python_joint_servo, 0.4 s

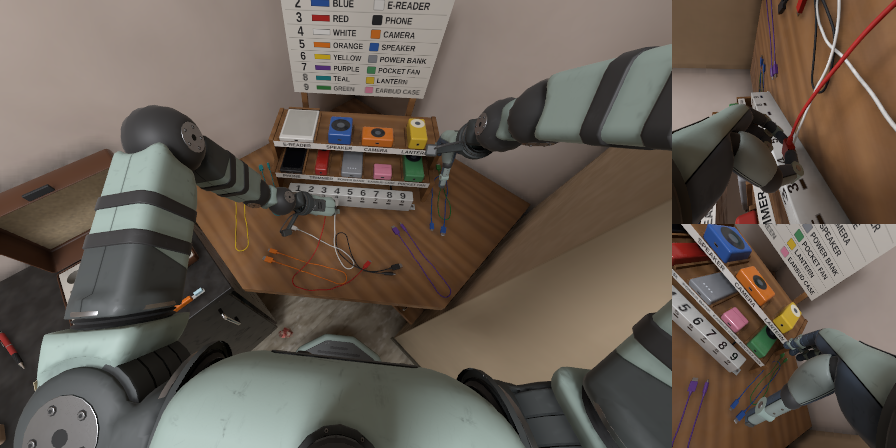R joints 159 3 6 114 6 -8 0, 529 -189 1094, 0 0 -100, 100 0 0, 81, tips 13 -10 103, 18 89 104, 3 90 105, -11 90 102. L joints 110 10 10 97 -30 11 -109, 549 77 859, 56 -1 -83, 0 100 -1, 6, tips 14 -26 90, 15 -50 92, 5 -38 53, -9 -36 48. Torso joints 760. Base. Head 5 58. Camera 122 6 1478, 52 5 -85, 10 -100 0
right.servo_j([2.780, 0.050, 0.096, 1.997, 0.110, -0.138, -0.006])
right.gripper.move(0.081)
right.move_thumb(0.013, -0.010, 0.103)
right.move_index(0.018, 0.089, 0.104)
right.move_middle(0.003, 0.090, 0.105)
right.move_ring(-0.011, 0.090, 0.102)
left.servo_j([1.927, 0.171, 0.167, 1.691, -0.528, 0.193, -1.907])
left.gripper.move(0.006)
left.move_thumb(0.014, -0.026, 0.090)
left.move_index(0.015, -0.050, 0.092)
left.move_middle(0.005, -0.038, 0.053)
left.move_ring(-0.009, -0.036, 0.048)
torso.move(0.760)
base.move(0.000, 0.000, 0.000)
head.move(0.095, 1.019)

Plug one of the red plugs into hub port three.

right.servo_j([2.782, 0.051, 0.096, 2.000, 0.109, -0.137, -0.007])
left.servo_j([1.794, 0.200, 0.158, 1.456, -0.591, 0.056, -1.901])
left.gripper.move(0.000)
left.move_thumb(0.015, -0.032, 0.088)
left.move_index(0.016, -0.043, 0.088)
left.move_middle(0.005, -0.037, 0.053)
